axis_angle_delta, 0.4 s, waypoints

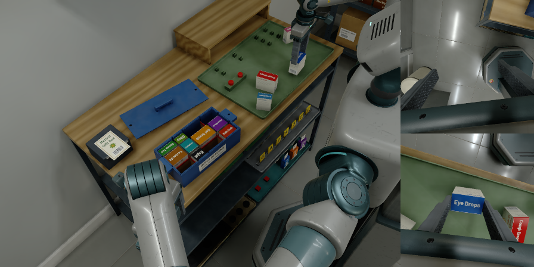R 356 -488 97, -1 0 -100, 14 99 0, 66. L 391 448 272, 0 0 -100, 9 -100 0, 128. Base. Camera 116 669 1087, 34 -51 -79, -88 -47 -8

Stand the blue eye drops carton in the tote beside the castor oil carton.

right position: 1.3 4.5 8.0; rotation: 0.78 0.63 -0.05 0.2; gripper: 6.4
left position: 0.0 0.1 0.0; rotation: -0.33 0.03 -0.95 0.3
base: -0.1 -0.1 0.0
